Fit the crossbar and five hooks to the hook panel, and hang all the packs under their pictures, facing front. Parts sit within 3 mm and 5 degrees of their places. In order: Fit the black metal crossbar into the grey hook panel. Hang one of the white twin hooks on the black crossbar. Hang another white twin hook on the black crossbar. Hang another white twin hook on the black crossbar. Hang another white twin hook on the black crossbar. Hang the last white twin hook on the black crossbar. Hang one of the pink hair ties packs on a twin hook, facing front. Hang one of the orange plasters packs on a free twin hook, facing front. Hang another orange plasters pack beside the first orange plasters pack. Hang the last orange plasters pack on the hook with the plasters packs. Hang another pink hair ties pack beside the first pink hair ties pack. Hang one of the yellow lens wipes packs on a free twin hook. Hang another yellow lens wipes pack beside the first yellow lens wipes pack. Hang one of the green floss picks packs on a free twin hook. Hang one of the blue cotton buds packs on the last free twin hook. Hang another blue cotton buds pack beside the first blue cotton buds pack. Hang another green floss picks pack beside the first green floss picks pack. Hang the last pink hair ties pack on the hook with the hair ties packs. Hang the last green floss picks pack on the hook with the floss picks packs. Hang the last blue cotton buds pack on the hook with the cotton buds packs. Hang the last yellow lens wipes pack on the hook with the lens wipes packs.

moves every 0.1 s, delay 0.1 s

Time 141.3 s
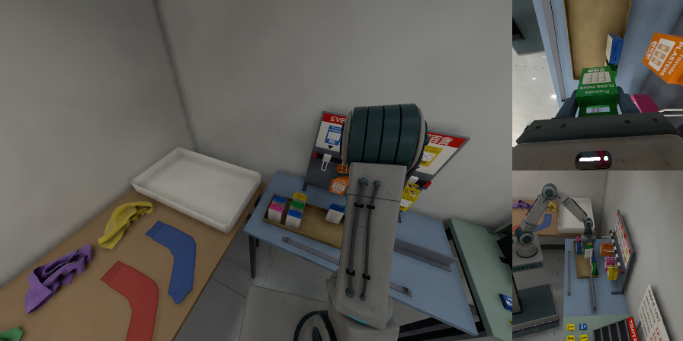C542 R607645363524597497514500599065e552534310

R511502509500466500500
R511501508500466500500
R510502509500466500500
R509502509500467501500
R509502509500467501500
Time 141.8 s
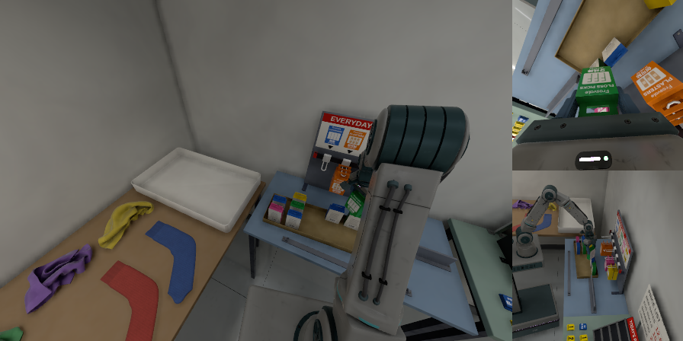C542 R612646368522597510460500591065e560533306

R509501509500466500500
R511502514500467500500
R513502519500470500500
R514502526500477500500
R514501530500484500500
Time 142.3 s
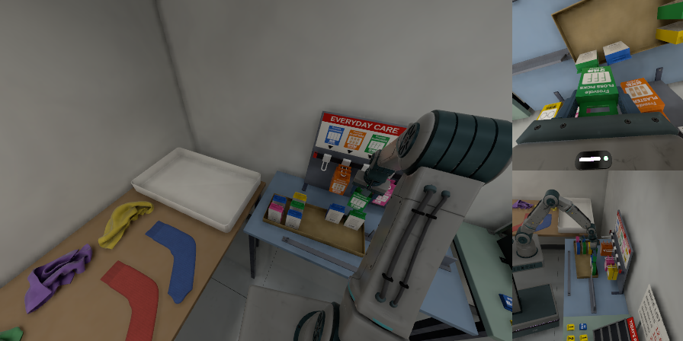C542 R619647377513597520415500553065e576537305

R512500527500491500500
R510500520500495500500
R505500510501497500500
hold
R500500500
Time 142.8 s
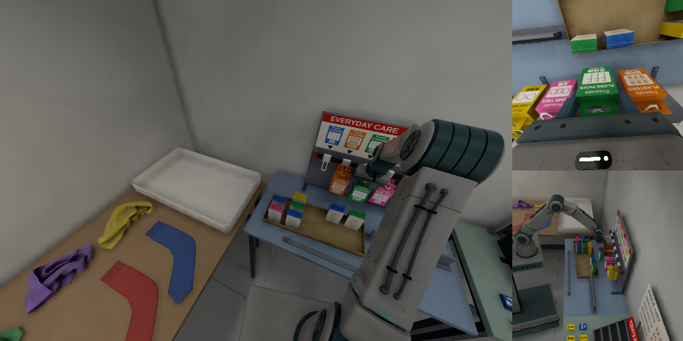C542 R623647385510597521410500543065e581542309

hold
hold
R502503502
R504505506
R506505510
R506503513
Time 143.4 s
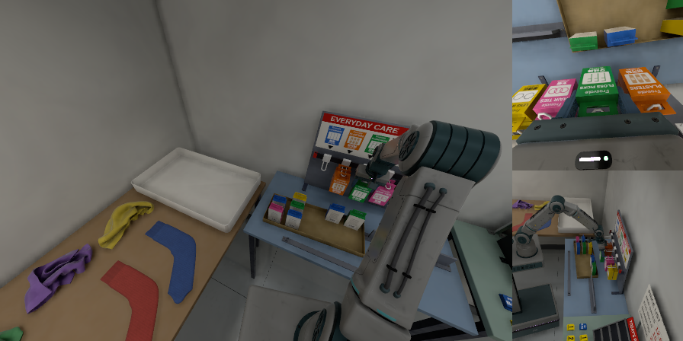C542 R624649387510597521410500544065e582543310

R508502517
R510502521
R511502522
R510502521
R509502520
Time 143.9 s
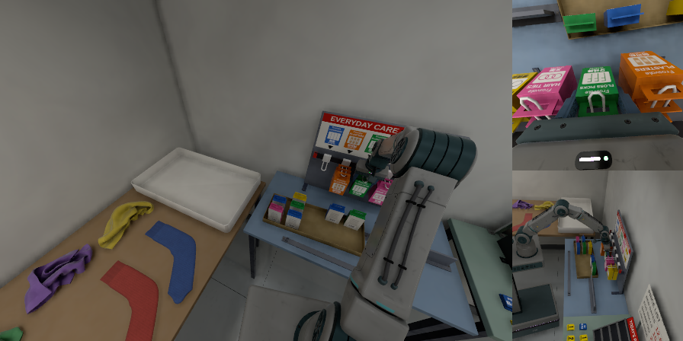C542 R629650397510597521410500544065e585550317

R508503518
R507504514
R505504510
R502502506
R500500502
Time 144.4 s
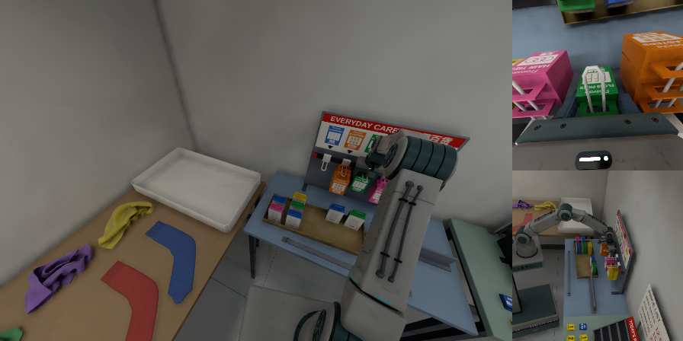C542 R632652404510597521410500544065e587557322

hold
hold
R500500500500500500515
hold
hold
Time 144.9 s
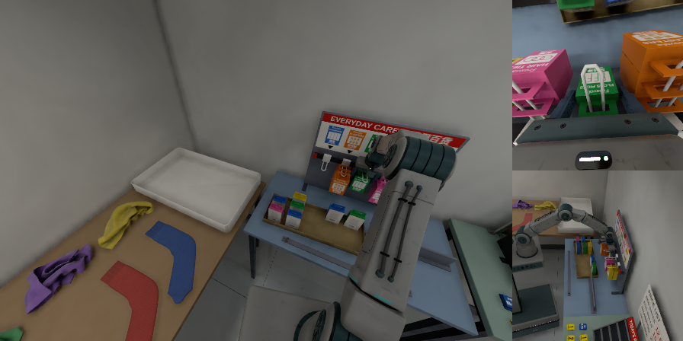C542 R632652405510597522410500544080e587558323

hold
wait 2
R498492496
R496483491
R493472485
R490469480
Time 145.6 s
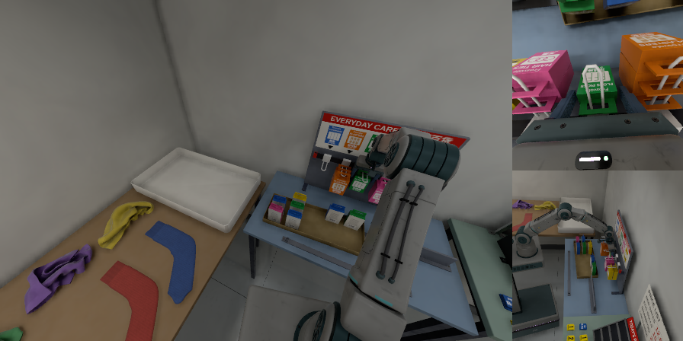C542 R631648403510597522410500544080e586555321

R486473471
R482481463499500500493
R478492457
R474503458497500501500
R468517469493499504500
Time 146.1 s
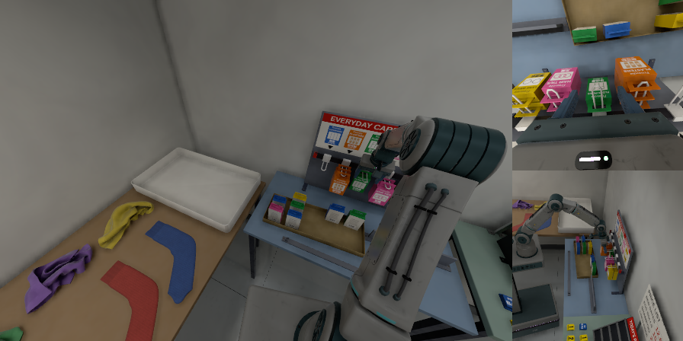C542 R623637387511597521410500544073e579539307

R464529483489498505500
R464537495487498506500
R468540501487498506500
R477541503490498505500
R485540503494499503500
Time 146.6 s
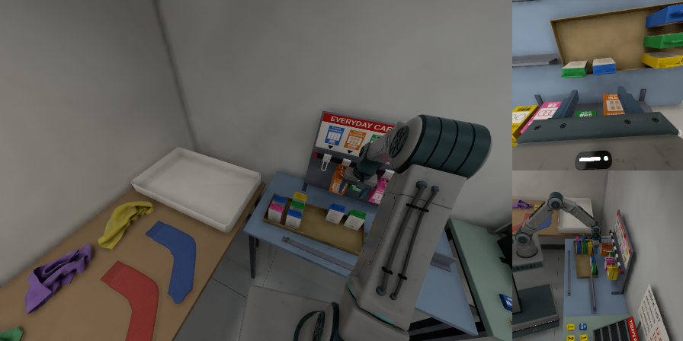C542 R606652378502600504409500541073e576541312

R493532501
R497522500499500500500
R500511499
hold
hold
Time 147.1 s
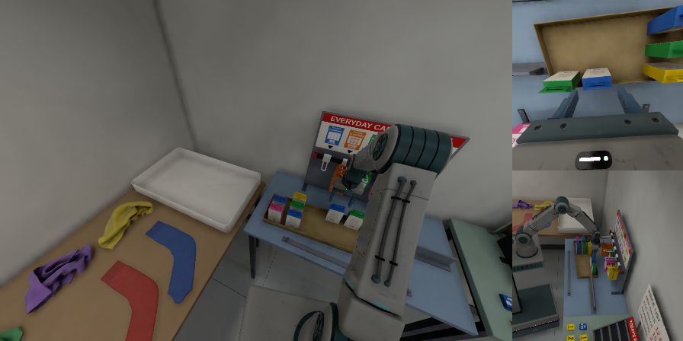C542 R602666379500600498408500540073e577549320

hold
R500507500
R500515499500499500500
R500522499
R500523500
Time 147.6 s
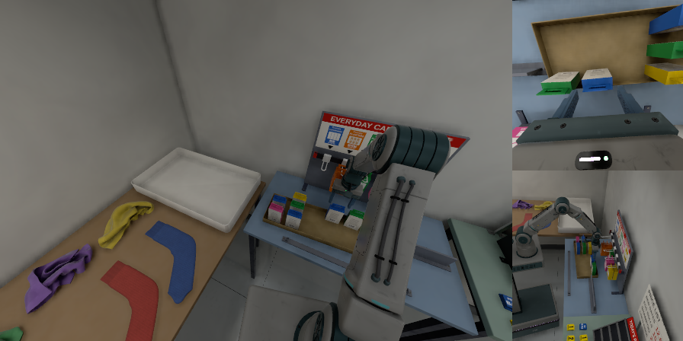C542 R602670379500600498408500540073e578552322

R500522499
R500519500
R500517499
R500514500
R500509500
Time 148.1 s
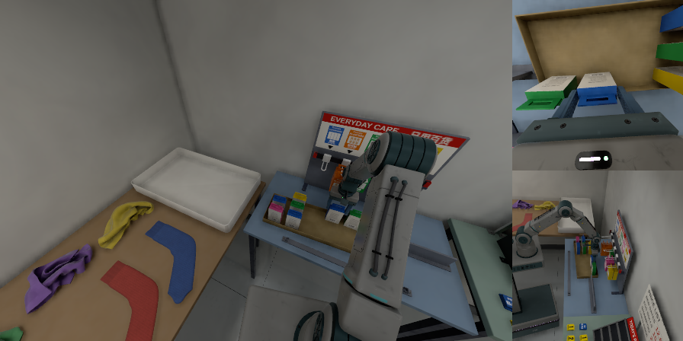C542 R602681379500600498408500539073e580557326

hold
hold
R500499499501500500489
hold
hold
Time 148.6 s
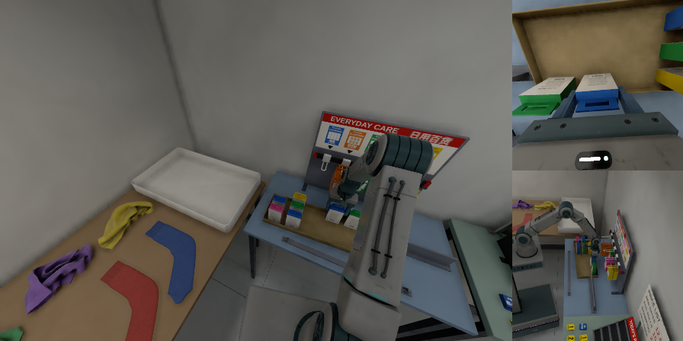C542 R602682379500600498408500539068e580558326

hold
hold
R500500500
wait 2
R500490500
R500478500500499500500
R500463500499494501500
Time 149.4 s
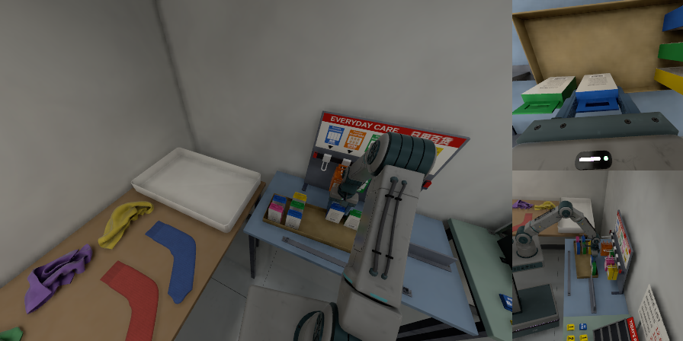C542 R602680379500600499408500539065e580557326

R500454500499488501500
R500447501499482500500
R499446500499477500500
R497451502499472500500
R495460502499468500500
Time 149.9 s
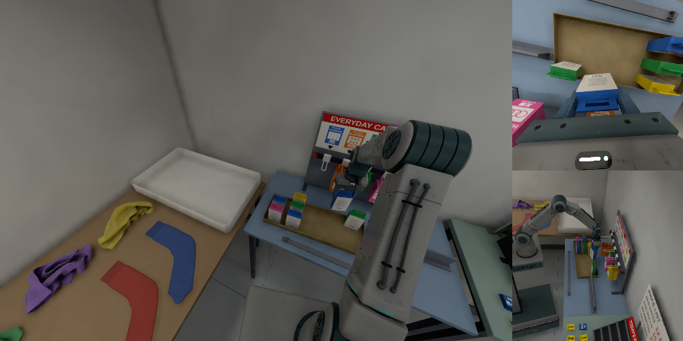C542 R602655379500600497401500511065e578545315

R492473504499466500500
R489485504499466500500
R487495505499467500500
R486500505500467500500
R486503506500467500500
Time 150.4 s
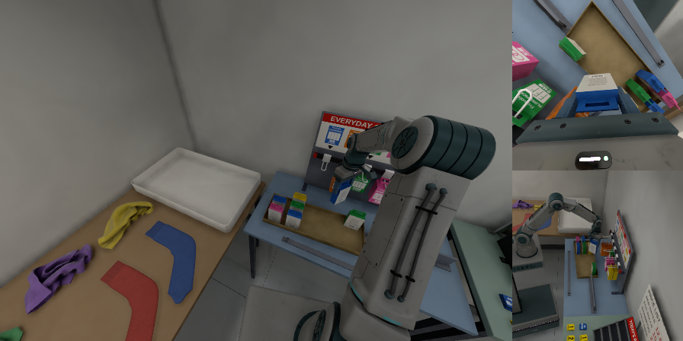C542 R597645381502600496412500452065e577541310

R486503506500466500500
R487503506500466499500
R487502505500467499500
R488502505500467499500
R488502505500466499500
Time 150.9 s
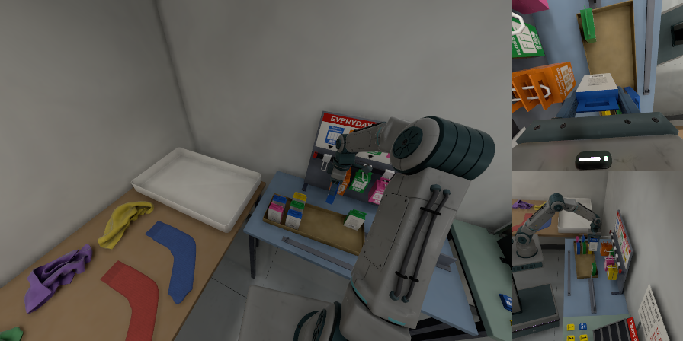C542 R590646384505600498456500410065e578542311

R488502505500466499500
R488502505500467499500
R488502505500467500500
R489502505501467500500
R489501504501466499500
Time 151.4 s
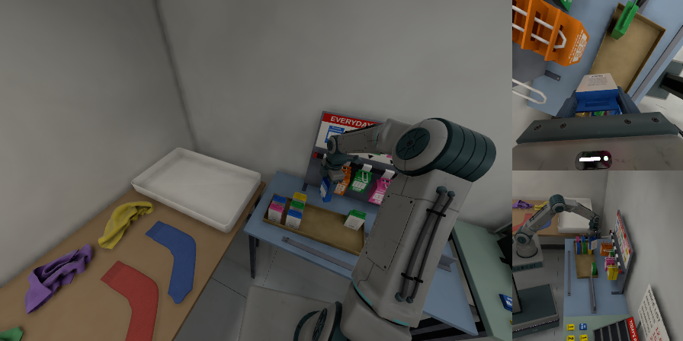C542 R583647387507600501516500401065e580543311

R488501504501466499500
R488502505500467499500
R490502506500467499500
R492502510501468499500
R496502515501470500500
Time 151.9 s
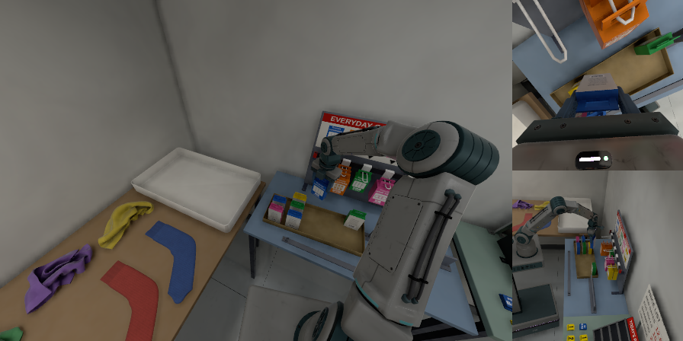C542 R577648390506600507574500432065e584545312

R504501524500477500500
R511501530500484500500
R511501527501490500500
R509501520501494500500
R505500511
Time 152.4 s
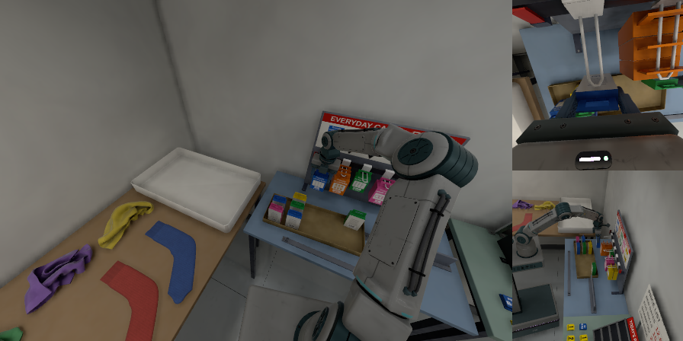C542 R581649403504600509590500455065e589554318

R502500504500499500500
hold
hold
R503500503
R506500507
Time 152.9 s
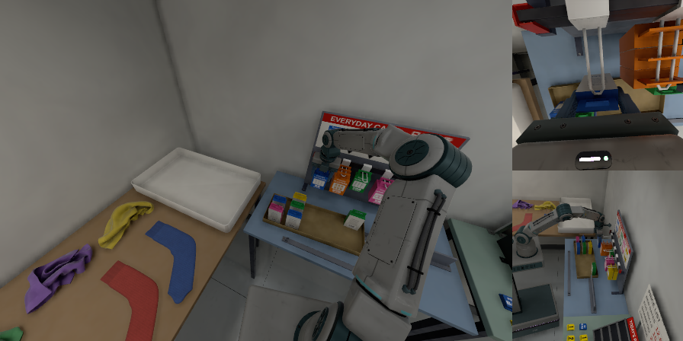C542 R582649404504600509590500456065e589555319

R507500510
R506501511
R506502513
R507503514
R506504512
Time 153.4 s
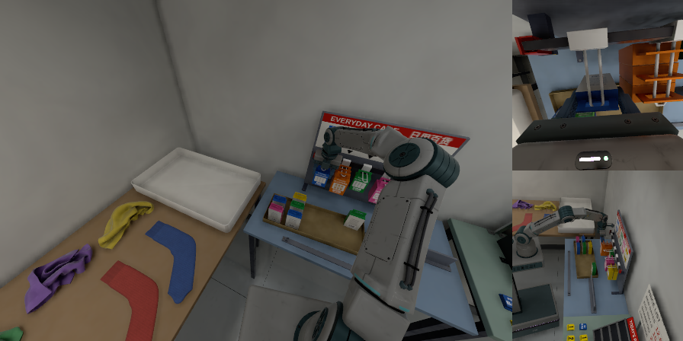C542 R586650410504600508590500456065e590561323

R504504509
R502502505
hold
hold
hold
hold
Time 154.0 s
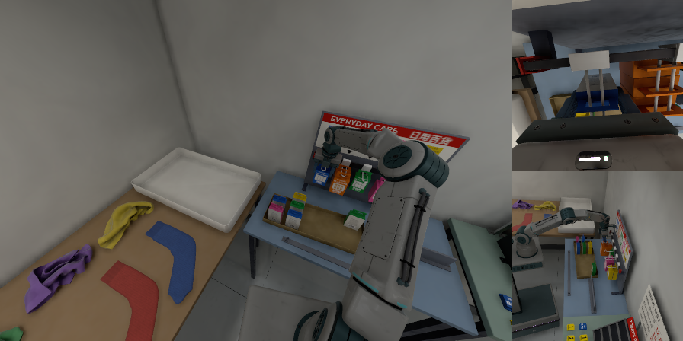C542 R587651413504600509590500456065e590563325

R500500500500500500514
hold
hold
hold
hold
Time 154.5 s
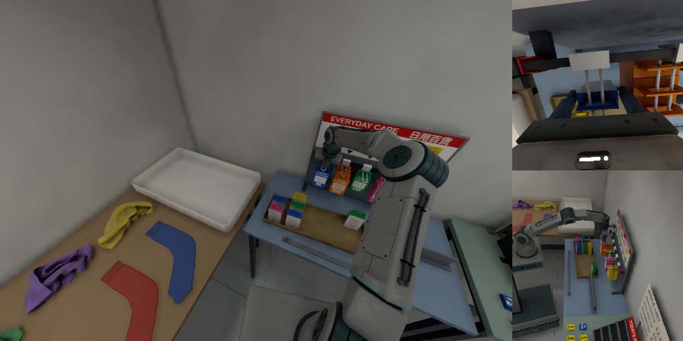C542 R587651413504600509590500456079e590563325

hold
hold
hold
hold
hold
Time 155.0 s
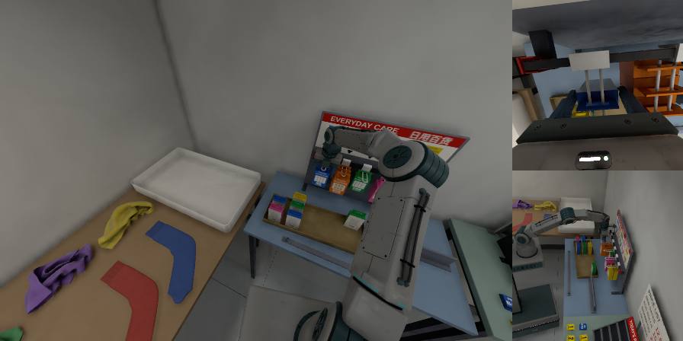C542 R587651413504600509590500456079e590563325

hold
R498492496
R496482491
R493471485e500479484
R491467480e499475479
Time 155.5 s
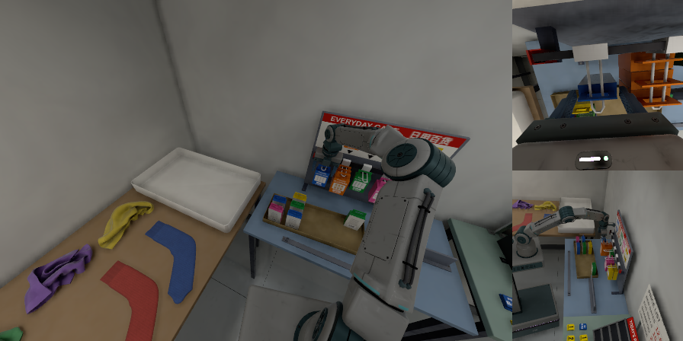C542 R586646410504600509590500456079e589560323

R486473471
R479484465499499500500
R467499470496498501500
R457512481493497503500
R451521491490496504500
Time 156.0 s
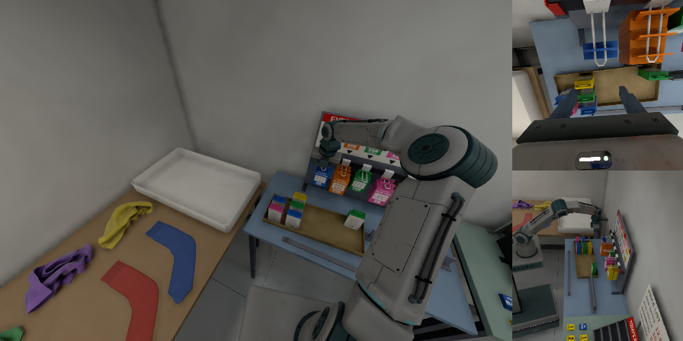C542 R574638396503600506591500458079e587547313

R450522496489495504500
R450522498489495504500
R450522498490495504500
R451522498490495504500
R453524498490496504500
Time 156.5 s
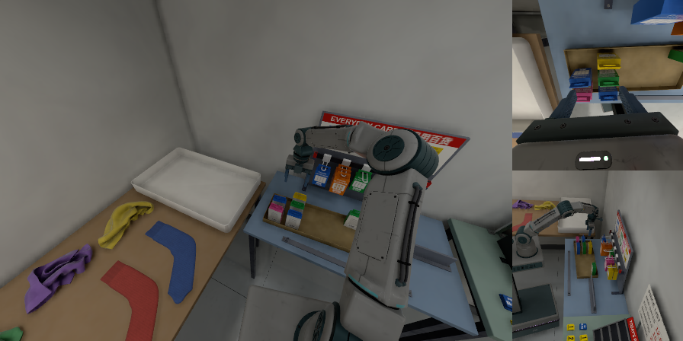C542 R545650394496599485594499467079e578558328

R464530498492497503500
R477535498495498502500
R489530499
R496522500
R499511500
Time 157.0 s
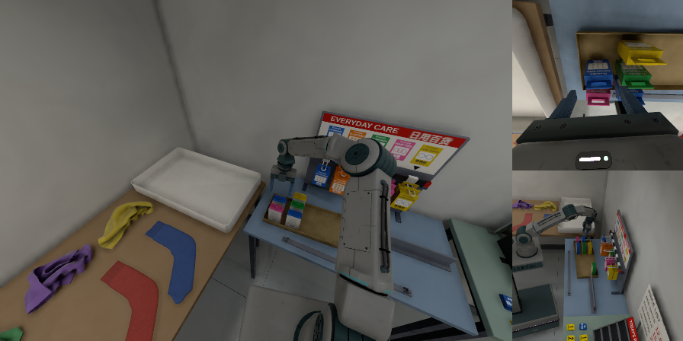C542 R534665394493597477595500470079e573569337

hold
hold
hold
R501507498500501500500
R502515497500503500500
R502521496500503500500
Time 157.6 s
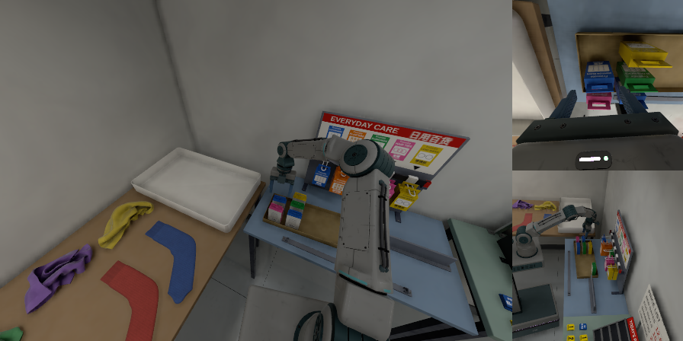C542 R534667393493597477595500469079e573570337

R501522496500503500500
R500522496
R500521496
R499518497
R499514497
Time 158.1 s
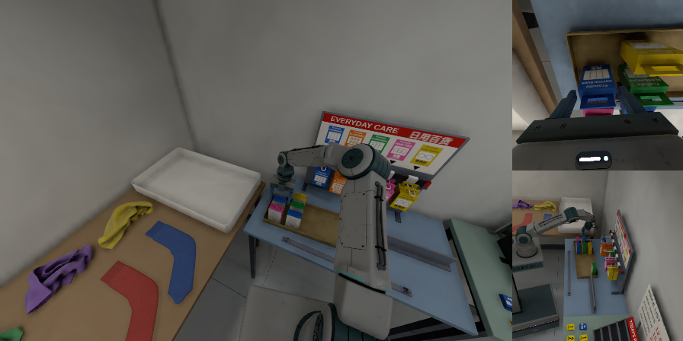C542 R534678391492597477594500466079e574575339

R499508499
hold
hold
R501499499500500500483
hold
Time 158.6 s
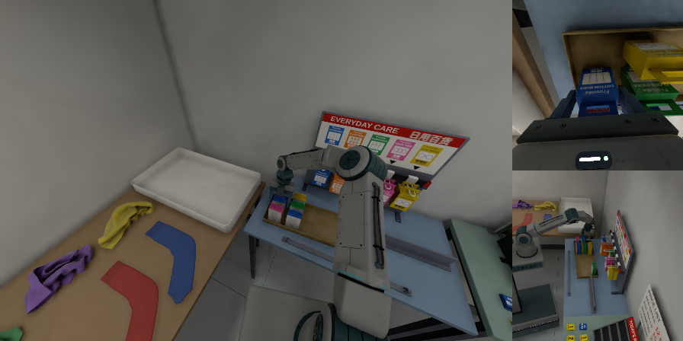C542 R534682391492597477594500466079e574577340

R500500500
hold
hold
R500500500500500500496
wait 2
R500490500
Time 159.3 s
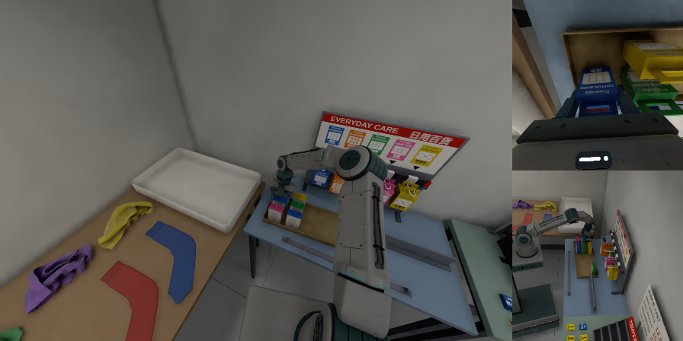C542 R534682391492597477594500466065e574577340

R500479500500501501500
R500464500500505500500
R500455500500511500500
R499447501500516500500
R500446501500521500500
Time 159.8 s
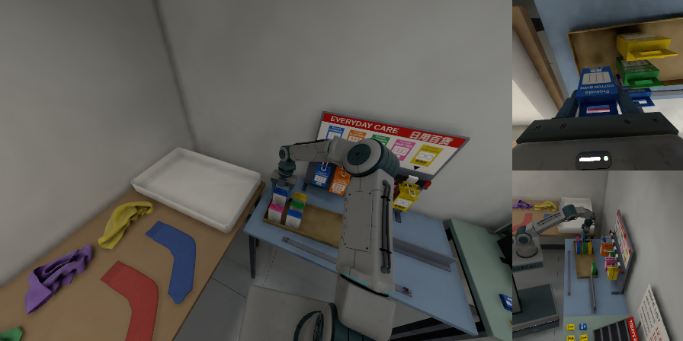C542 R534666391489597479590500456065e574568336

R503450501499526500500
R506456501499530500500
R510468501499532500500
R514480501500533500500
R516492501500533500500
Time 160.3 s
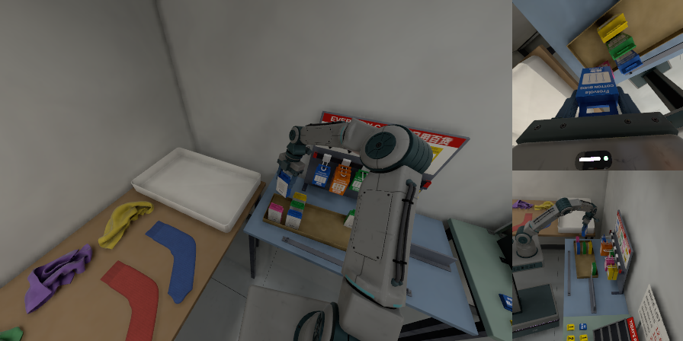C542 R537644391480597486556500417065e575553325

R518499501500533500500
R519502500500533500500
R520502501500533500500
R519502501500533500500
R519502501500533500500
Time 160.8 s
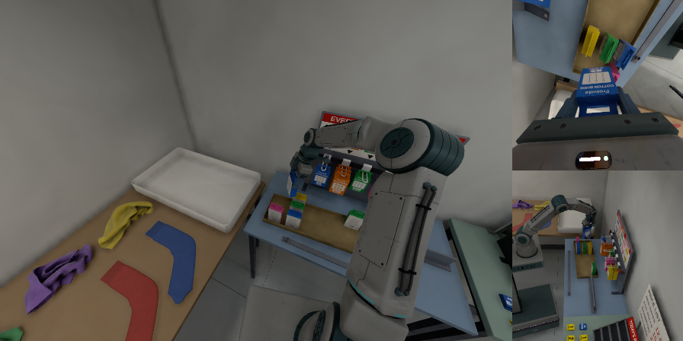C542 R547644392476597501493500400065e576545316

R519502501500533499500
R519502500500532499500
R518502501500532500500
R518501501500533500500
R518502500499533500500
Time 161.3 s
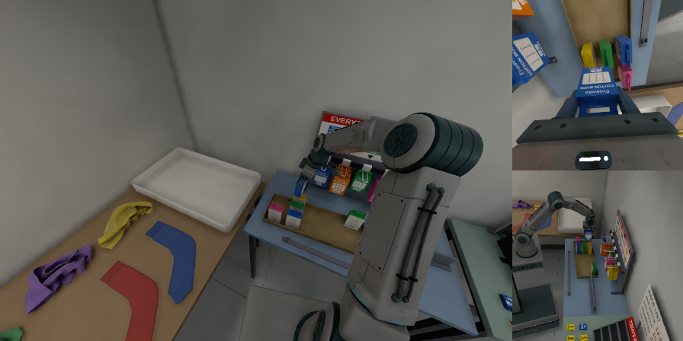C542 R557645392481597515438500422065e572539311

R518502500499533500500
R517502500500533500500
R517501501500533499500
R517501500500533499500
R517502500500533500500
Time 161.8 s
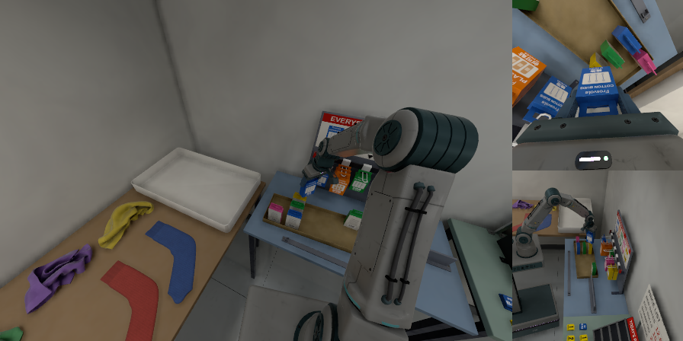C542 R565646392491597522406500465065e567537309

R518502499500533500500
R518502499499533500500
R519502505499531500500
R520502512500529499500
R520501521500522499500
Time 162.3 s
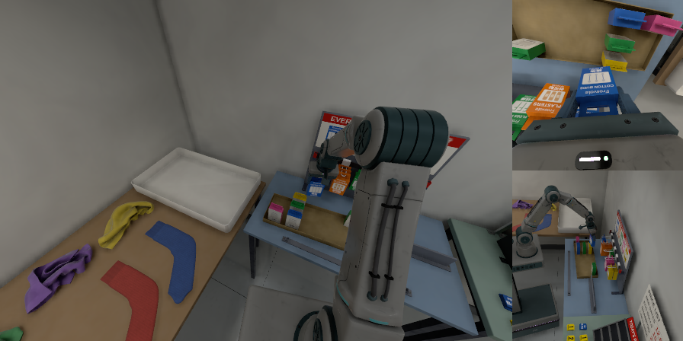C542 R576647394506597522404500527065e557537313

R517501527500515500500
R514501525500509500500
R510501519500506500500
R505499510
R502499504
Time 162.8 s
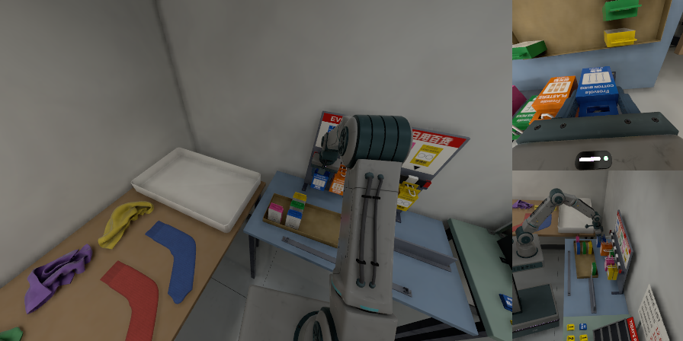C542 R582647405510597521410500544065e557544321

hold
hold
R502503502
R504506505
R505506509
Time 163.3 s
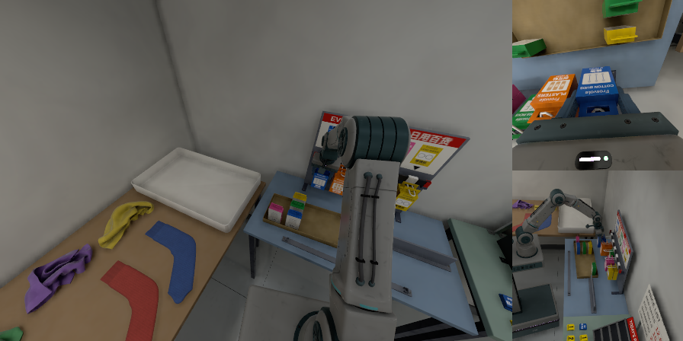C542 R583648406510597521410500543065e557544321

R506503512
R506501514
R507501514
R507502514
R507503513
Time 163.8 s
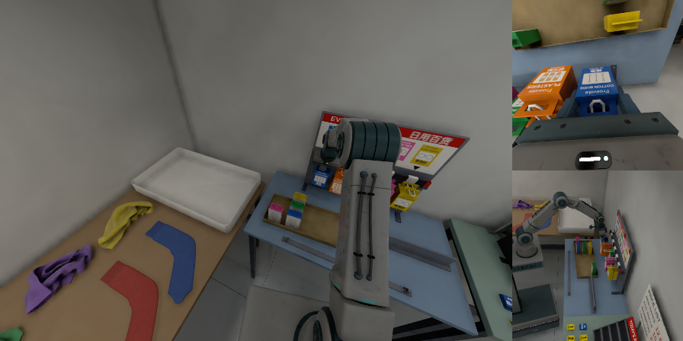C542 R586649412510597521410500543065e559549326

R506504511
R504504509
R502502505
hold
R500500500
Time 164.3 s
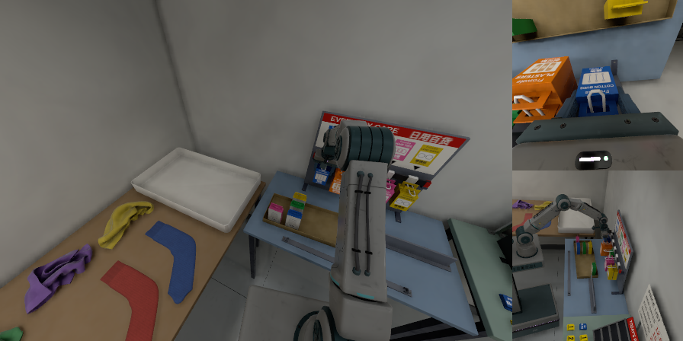C542 R589651417510597521410500543065e561554329

hold
hold
R500500500500500500515
hold
hold
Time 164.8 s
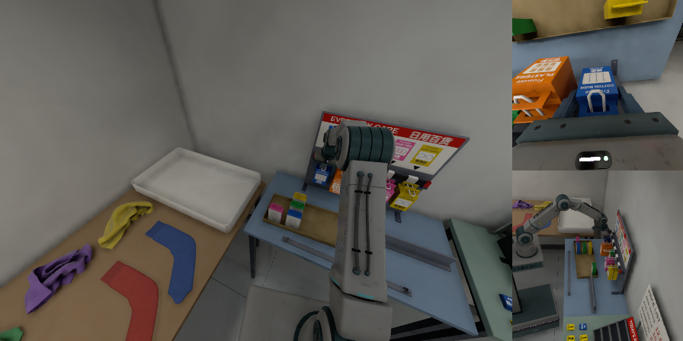C542 R589651417510597521410500543080e561554330

hold
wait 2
R498492496
R496483491
R493472485
R490468479
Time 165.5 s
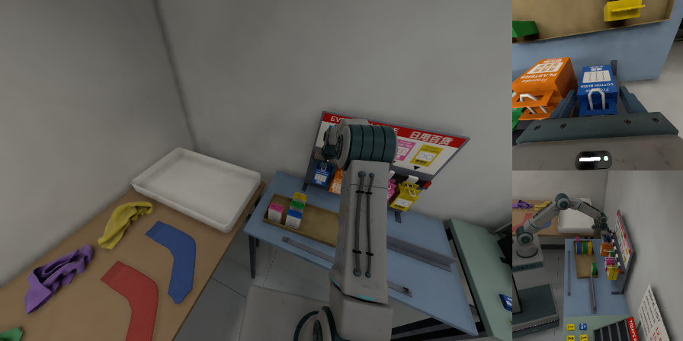C542 R588648415510597521410500543080e560551327

R486472471
R481482463
R475498461496500502500
R469512463492499504500
R464524471487498505500
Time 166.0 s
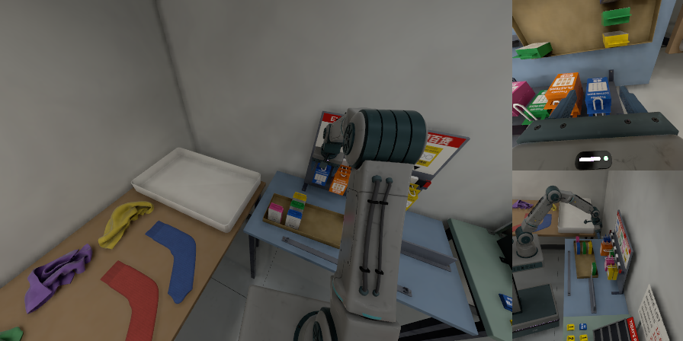C542 R578638398508598518410500543080e554537313

R462530477484498506500
R462533482484498507500
R465534483485498508500
R474536487488498506500
R483537491492499504500
